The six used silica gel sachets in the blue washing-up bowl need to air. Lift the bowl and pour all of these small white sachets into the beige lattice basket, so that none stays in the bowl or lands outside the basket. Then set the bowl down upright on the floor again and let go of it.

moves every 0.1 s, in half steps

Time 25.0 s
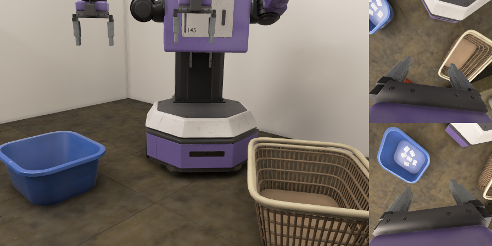C516 R428515519500600500600500507094e480415566 L508511500500600500600500507094e586448528

hold
R498514496500504502500 L506498502
R494538490502510506500 L514496508500498500500
R488570482504520510500 L530490516500494500500
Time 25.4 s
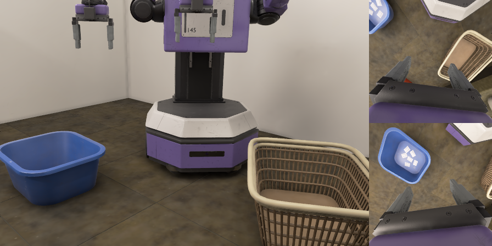C516 R427519518498600501600502503094e480415564 L509510501500600500600500507094e588448528

R484594474506526514500 L546486524500490500500
R484608470506530516500 L564478532500486500500
R484614468506530518500e483552396 L580474540500482500500
R484614468506532518500 L594470548502480500500
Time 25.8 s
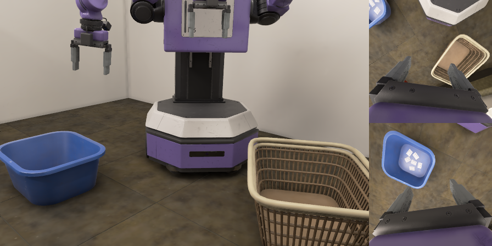C516 R424539512489599506598512485094e477422547 L521507507499600499599501516094e599446531

R484614468504532518500 L604468555502478500500
R484614468504532518500 L610466559502476498500
R484614468504532518500 L614464563500474498500
R484614468506532518500 L614464563502474498500
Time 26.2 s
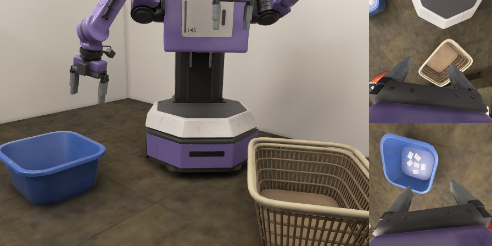C516 R421559507480597513591523466094e477438529 L540500517499600499595501531094e618444541

R482614468504532518500e498612428 L614464561502476498500
R480614470504530518500 L608466557502478498500
R480614470504530516500 L602468555502478498500
R478614472506532516500 L590472548502480498500
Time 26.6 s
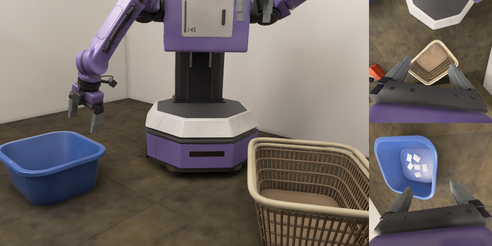C516 R418580501473594521580534450094e477459517 L559494528499600499590501544094e636446557

R474612474506532518500 L578476542502482498500
R472598480504528516500 L560480532502488498500
R476578486502520512500 L542486524502490498500
R484548492500512508500 L526492514
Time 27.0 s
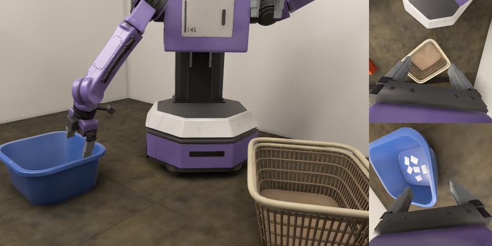C516 R413597498469591529567542439094e475481512 L569491533500600500586500551094e644451568

R490522496500506504500
R496506498
L500498500500500500500
hold
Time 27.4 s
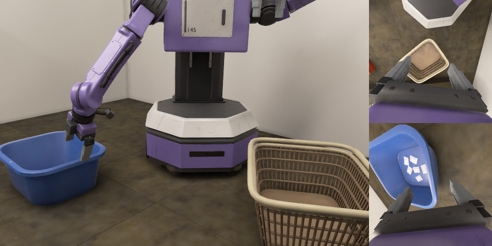C516 R412599498469590530566543438094e474484512 L570491534500600500586500551094e645451569

hold
L500500500
R500504502
R494522506
R486544512
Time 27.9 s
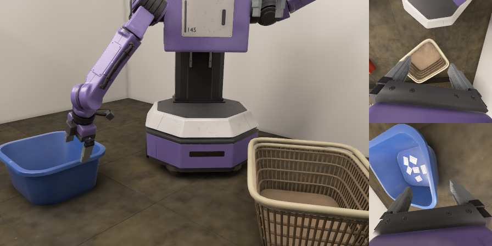C516 R412601498469590530566543438094e473485512 L570491534500600500586500551094e645451569

R478564518
R474576520500502500487e470568504
R474580522e470574508
R472582524500500500478
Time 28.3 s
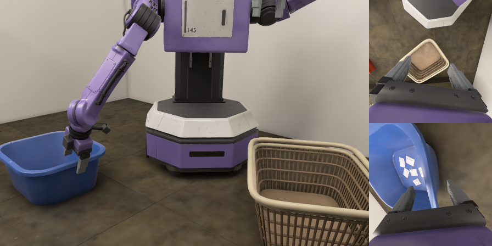C516 R407614502469590530565543438068e468497513 L570491534500600500586500551094e645452569

R472582528498500500500
R474578526498500500487
R480560520
R486540512
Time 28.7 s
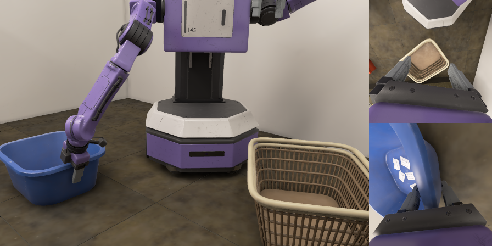C516 R403627506469590530565543438054e462509516 L570491534500600500586500551094e645452569

R494518506
hold
R500500500
R500500500500500500460
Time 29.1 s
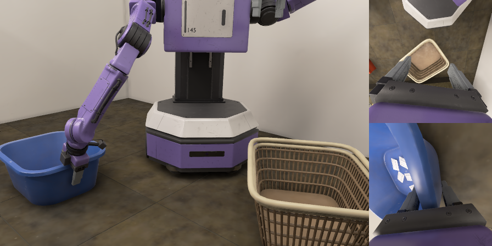C516 R402629507469590530565543438054e460511516 L570491534500600500586500551094e645452569

R500500500500500500460
R500500500500500500460
R500500500500500500473
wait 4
R500488500
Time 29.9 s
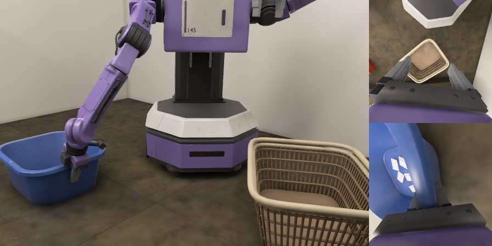C516 R402629507469590530565543438027e460511516 L570491534500600500586500551094e645452569

R500474500
R498448500
R502426498
R520406498504500504500
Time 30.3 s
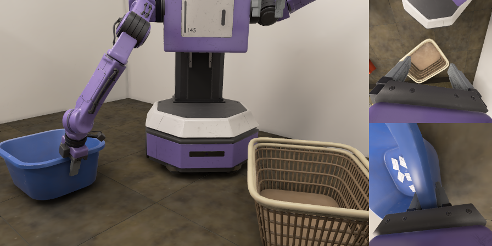C516 R403620507472592527566539436028e460502514 L570491534500600500586500551094e645452569

R548394494504496504500
R572394488500492502500e584400494
R586396486500490500500e588406504 Le500500500
R592402484500490498500
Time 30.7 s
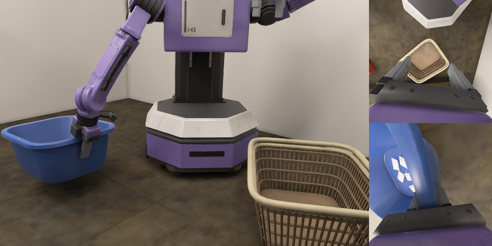C516 R416603504472593523570536438028e471484512 L570491534500600500586500551094e645451569

R596406483498486496500e566404520
R602410483498486494500e546396526
R606414483496484494500e534396532
R608418481496484492500e526400538
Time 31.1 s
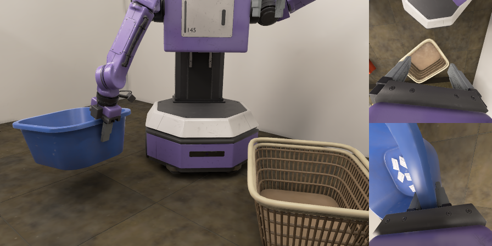C516 R435587501476596517577529443028e479464516 L570491534500600500586500551094e645451569

R610422481494484490500e518406542
R612424479494482490500e510414544
R614426479494482490500e508422546
R614426479494480488500e512432548
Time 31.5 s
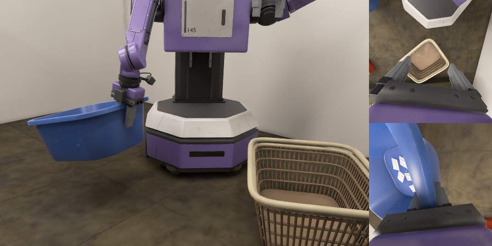C516 R455574497484598509585518451028e480446524 L570491534500600500586500551094e645451569

R616428479494480486500e508438548
R616430479494480486500e510446546
R618430479494480488500e516456544
R618432479494480486500
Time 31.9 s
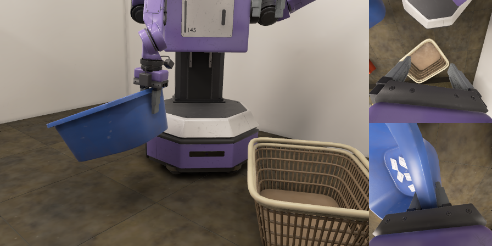C516 R477562494495600502592505462028e479435532 L570491534500600500586500551094e645451569

R620432479494480486500
R622432479494480484500
R622434479494480484500
R624434479494480484500
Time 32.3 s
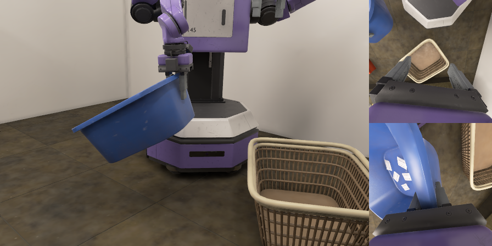C516 R499551490509600498596491474028e479429538 L570491534500600500586500551094e645451569

R624436481496480484500
R626436481496480484500
R626438483496482482500
R626438483496482482500
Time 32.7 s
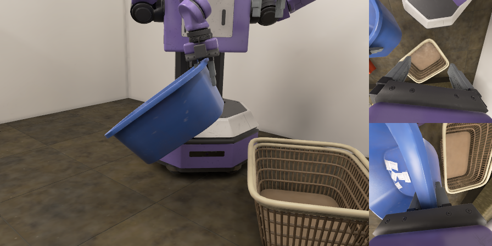C516 R522540487522597497596477486028e479427540 L570491534500600500586500551094e645451569

R626440483498484484500
R626442483498484484500
R628444485498486484500
R628444485496486484500
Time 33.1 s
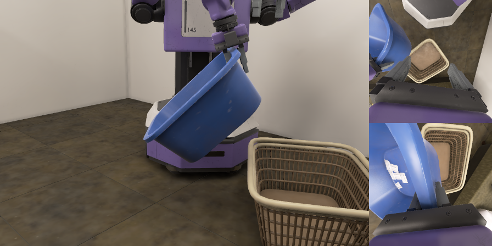C516 R545531484535594499594465496028e481430538 L570491534500600500586500551094e645451569

R628446485498486484500e530536478
R628450485500488486500e530546470
R628454485498490486500e526556460
R622460485498492486500e526562458
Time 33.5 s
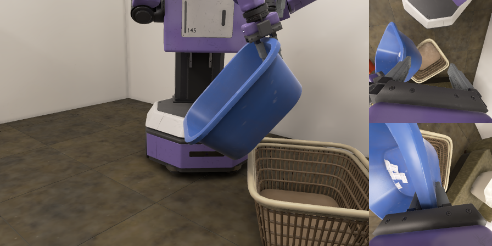C516 R568523482543590502590457504028e486438533 L570491534500600500586500552094e645452569

R610466487498494488500e530564464
R588476488500496490500e532562470
R568484490500498492500e530552480
R540490494
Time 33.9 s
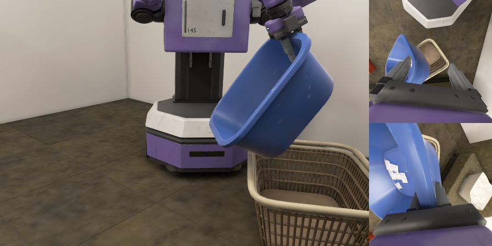C516 R584519480550587503586450507028e491449527 L570491534500600500586500551094e645452569

hold
hold
R498496500500500504500
hold
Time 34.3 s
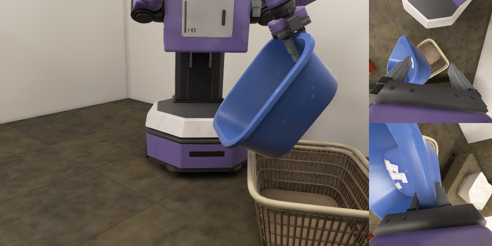C516 R585519480550587504586450506028e492450527 L570491534500600500586500551094e645452569

hold
R500490500500500494500
R500486500500500484500
R502482500502500472500
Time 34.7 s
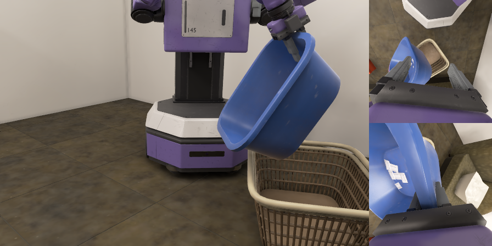C516 R586518480557582504582443507028e490450526 L570491534500600500586500551094e645452569

R504482502504500468500
R506480504504500464500
R506478502504500462500
R504476502504500462500
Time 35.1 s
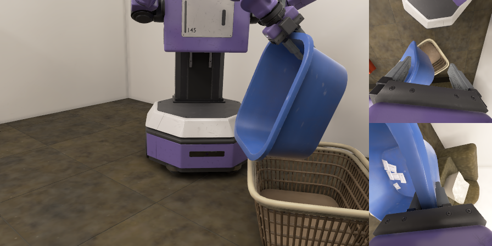C516 R587515480575566505566425505027e479453520 L570491534500600500586500551094e645452569

R502474502504500460500
R502472502504500460500
R500470502504500458500
R498470500504500458500
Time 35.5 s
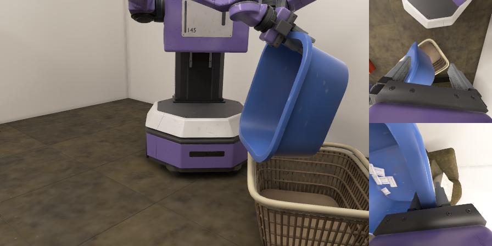C516 R588511480589545507544410504026e468462514 L570491534500600500586500551094e645452569

R496470502504500456500
R498470502504500452500
R494476502506500456500
R492478502506500460500
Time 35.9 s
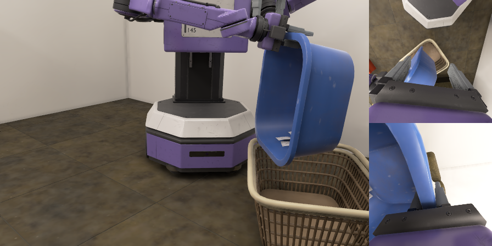C516 R587506480598516507516401502025e459481511 L570491534500600500586500551094e645452569

R492478504504498460500
R492486502504500460500
R492492500504500458500
R492498502504500458500
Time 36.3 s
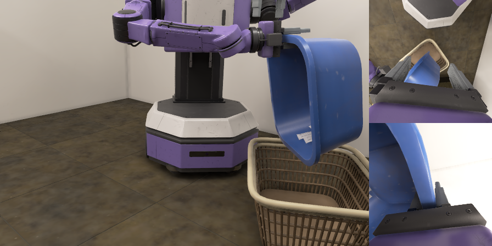C516 R586504480599490507490401500025e456500513 L570491534500600500586500551094e645452569

R492502502504498458500
R494506500504500458500
R496506500504500460500
R496510502504502464500
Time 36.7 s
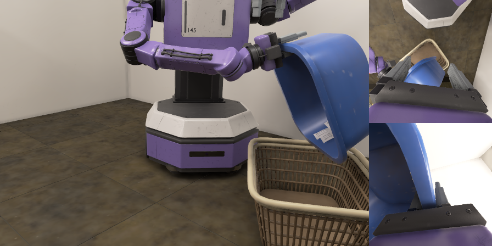C516 R585506480593465507465406498025e461517519 L570491534500600500586500551094e645452569

R496510502504500472500
R496506502502500482500
R498500502
hold
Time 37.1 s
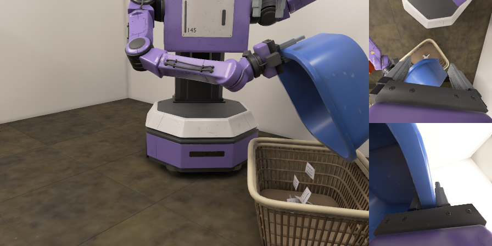C516 R584508480591458507458409497025e465522523 L570491534500600500586500551094e645452569

hold
hold
hold
hold
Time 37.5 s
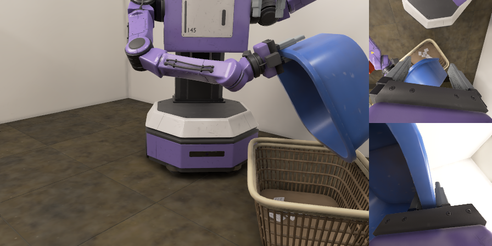C516 R584508480591458507458409497025e465522522 L570491534500600500586500551094e645452569

hold
hold
R480486502500502500500
R458478504500504508500
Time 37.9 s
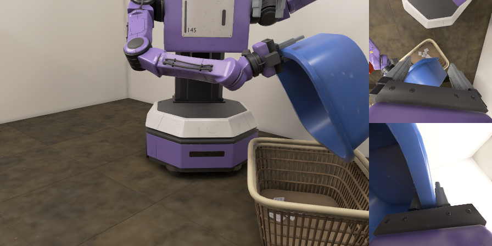C516 R583508480592460506460408497025e464522522 L571491534500600500586500551094e645452569

R428470504500508520500
R408466506498508524500
R390464505498510530500
R380468507496512532500
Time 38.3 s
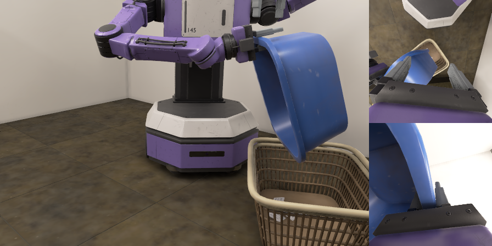C516 R566503480598482500482402498025e441511520 L570491534500600500586500551094e645452569

R372480507496512534500
R370492507498512534500
R368508505500512534500e392412555
R368520503500512534500e404414565
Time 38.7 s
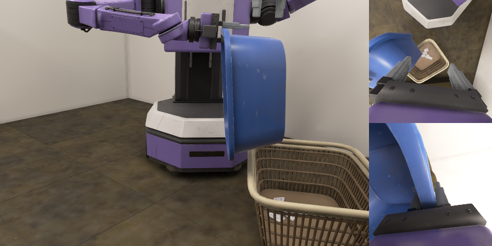C516 R542504481599508492508400498025e417490525 L570491534500600500586500551094e645452569

R370534503502512536500e420420572
R372542505504512536500
R374552505504514538500
R374558507504514536500
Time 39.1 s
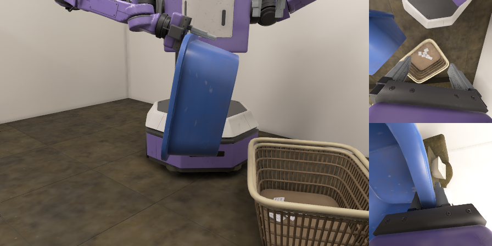C516 R518513482593535485534406494025e404474538 L570491534500600500586500551094e645452569

R374564507506514538500
R376570509508514538500
R378574509510514538500
R380578513510514540500e478488552
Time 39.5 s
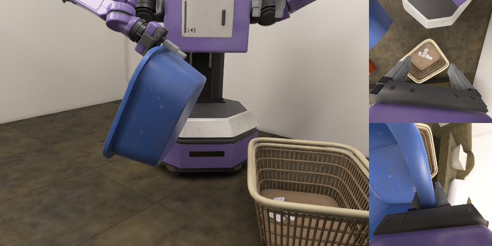C516 R496526484579557479555418485025e398466550 L570491534500600500586500551094e645452569

R382582515512514540500
R382586517514514542500
R384588519516514542500
R384588521516516542500
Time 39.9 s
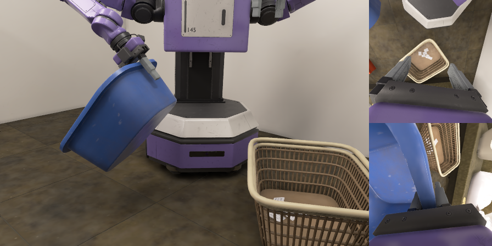C516 R476541487561576478571435474025e395464558 L570491534500600500586500551094e645451569

R386590523516516544500
R386592523518516544500e524454482
R386594525520516546500e534452466
R386594525522516544500
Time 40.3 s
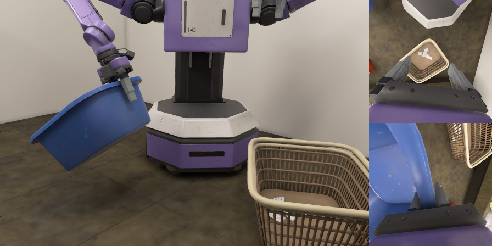C516 R457558491539590482581457461025e397458557 L570491534500600500586500552094e645451569

R388594527522516544500
R390594527524514544500
R392594529526514546500e562484412
R394594529528514544500e566500406
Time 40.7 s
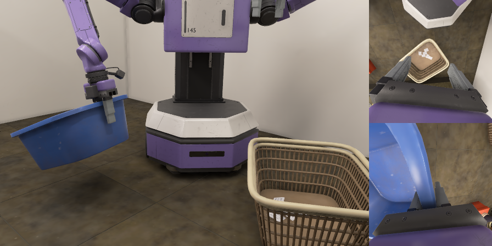C516 R438576496516598491584482449026e404455547 L570491534500600500586500551094e645452569

R396594529528516544500e567522404
R398596529528516544500e566540406
R404596529528516542500e562560412
R406596528528514540500e558580420
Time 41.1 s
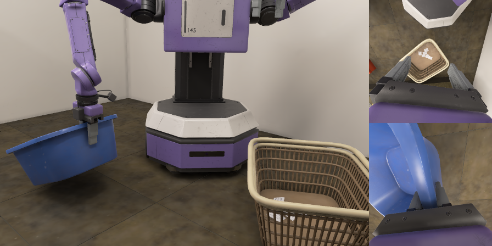C516 R421595501493600507579510439028e413462532 L570491534500600500586500551094e645452569

R410598528532514540500e556598428
R416600526530512538500e548612444
R424600526528512534500
R434598522524510528500
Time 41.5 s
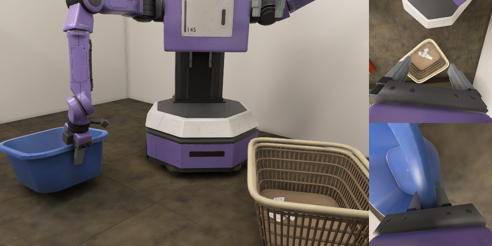C516 R406614505475594524569535437028e421481522 L570491534500600500586500551094e645451569

R456588516516506520500
R478574508
R494552504
R500536500
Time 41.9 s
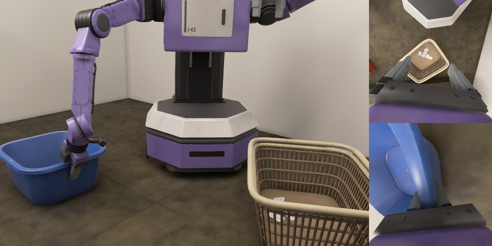C516 R402627507468590530564544437028e427499521 L570491534500600500586500551094e645451569

R498520500
hold
hold
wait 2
R498512502500500498540
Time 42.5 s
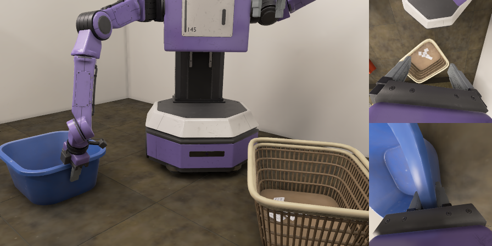C516 R402628507469590529565543437027e427501521 L571491534500600500586500551094e645451569

R498512502500500498540
R498512502502500498539
R496500502
R498496500
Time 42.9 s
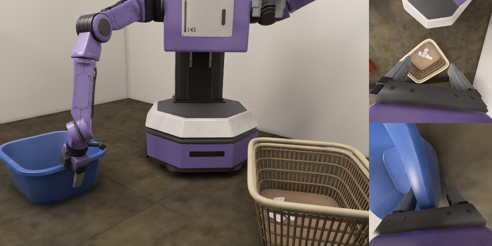C516 R402629507469590530565543438068e427502522 L570491534500600500586500551094e645451569

hold
R502492496498500500517
R508478492
R516454484500500502509e496454490
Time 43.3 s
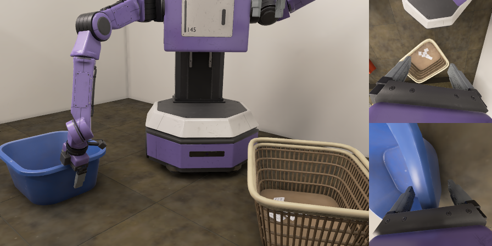C516 R402628506469591530565543437085e427500521 L570491534500600500586500551094e645451569

R524426476
R530404470
R532390468500500500500
R532384468e494402500
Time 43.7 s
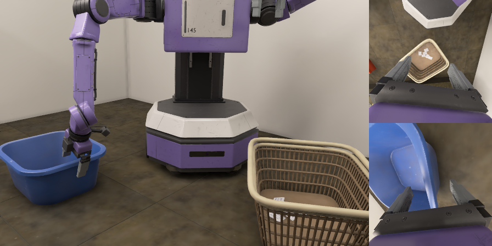C516 R407612502469590529565543437094e427486519 L570491534500600500586500552094e645452569

R530382470
R528392474
R522412480
R516440486
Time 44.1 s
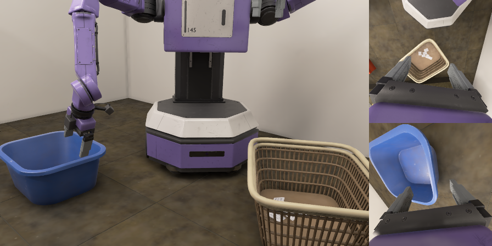C516 R413593497469590529565543437094e426469521 L570491534500600500586500551094e645451569

R508470492
R502490498
hold
hold
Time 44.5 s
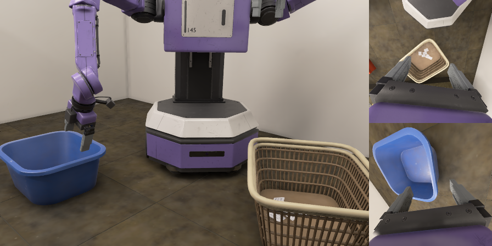C516 R414589496469590530565543438094e427466521 L570491534500600500586500551094e645452569

hold
hold
hold
hold
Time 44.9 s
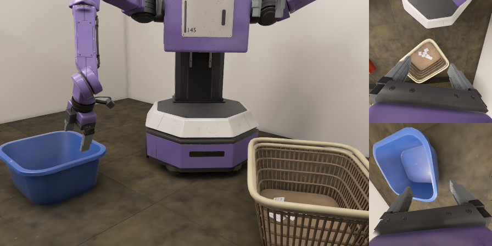C516 R414589496469590530565543438094e427466521 L570491534500600500586500551094e645452569

hold
hold
hold
hold
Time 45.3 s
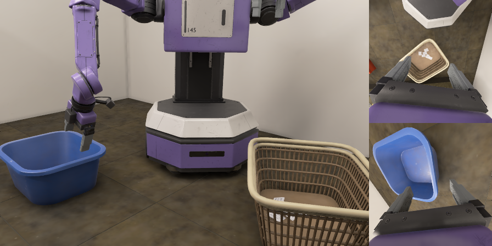C516 R414589496469590530565543438094e427466521 L570491534500600500586500551094e645452569

done
